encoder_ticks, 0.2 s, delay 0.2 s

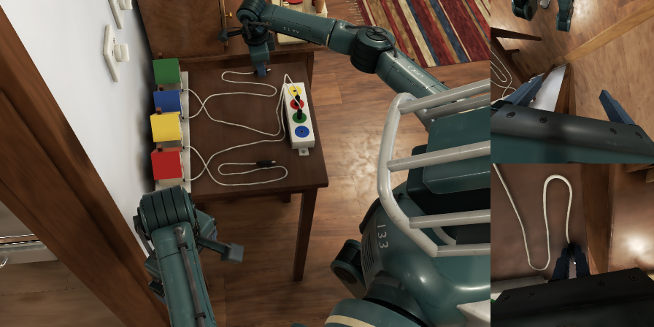R joints 84 33 -79 42 -102 95 -32, 607 -371 773, -6 -7 -100, 65 -76 1, 12. L joints -18 134 40 110 134 -88 42, 369 253 1006, 0 0 -100, 0 100 0, 110. Torso joints 226. Base. Camera 117 426 1769, 31 -44 -84, -85 -52 -4
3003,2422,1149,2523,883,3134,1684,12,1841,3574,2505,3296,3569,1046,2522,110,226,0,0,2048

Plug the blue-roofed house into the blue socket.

3015,2468,1178,2585,910,3133,1687,0,1841,3574,2505,3296,3569,1046,2523,110,226,0,0,2048
